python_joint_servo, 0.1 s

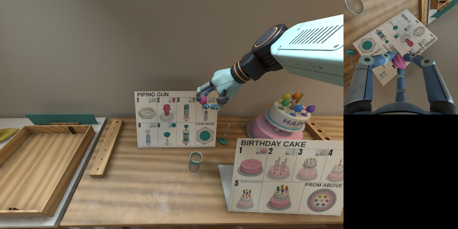R joints 11 -5 101 39 60 -58, 465 48 1140, 38 45 -81, 73 38 56, 24, tips 0 -25 146, 12 8 146, -18 10 146. Torso joints 191. Base. Head -6 42. Camera 60 202 1447, 74 -7 -67, -10 -100 0
arm.servo_j([0.189, -0.093, 1.770, 0.676, 1.047, -1.010])
arm.gripper.move(0.024)
arm.move_thumb(0.000, -0.025, 0.146)
arm.move_index(0.012, 0.008, 0.146)
arm.move_middle(-0.018, 0.010, 0.146)
torso.move(0.191)
base.move(0.000, 0.000, 0.000)
head.move(-0.097, 0.740)

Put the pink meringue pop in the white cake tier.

arm.servo_j([0.334, -0.106, 1.743, 0.685, 1.147, -1.063])
arm.gripper.move(0.010)
arm.move_thumb(0.000, -0.014, 0.142)
arm.move_index(0.002, 0.000, 0.141)
arm.move_middle(-0.006, 0.001, 0.140)
